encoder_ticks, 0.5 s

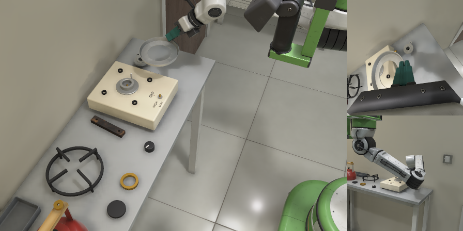R joints 78 59 -82 111 -129 66 47, 859 -112 176, 67 12 -73, -21 -92 -34, 2. Torso joints 517. Base. Camera 402 950 1109, 24 -59 -77, -92 -39 1
2940,2720,1117,3309,580,2796,2579,2,517,0,0,2048

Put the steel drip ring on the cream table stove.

2731,2734,1158,3168,618,2742,2523,0,517,0,0,2048
